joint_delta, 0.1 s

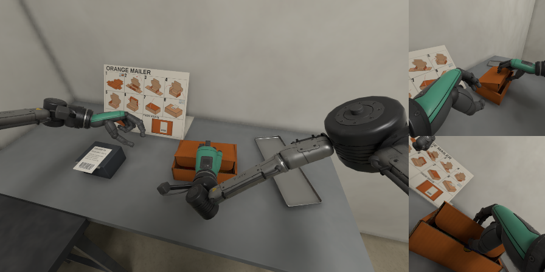R joints 86 15 -127 104 2 -94 127, 505 -23 952, 62 -10 -78, 77 -10 63, 41, tips 15 18 124, 24 74 125, 6 75 124, -10 41 62, -21 40 56. L joints 97 50 -125 68 -1 55 114, 535 201 1028, -24 -57 -79, -69 67 -27, 30, tips 15 -24 124, 24 -70 125, 7 -69 125, -10 -40 66, -21 -40 60. Torso joints 358. Base. Head -2 40. Camera 97 -3 1423, 74 -3 -67, -4 -100 0

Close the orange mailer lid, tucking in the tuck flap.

R505506509503519516488485t501505500i500495499m500499500r500500500l500500500 L504527501528496477484499t500500500i500499500m501500500r500500500l499500499 B500500500 E500500
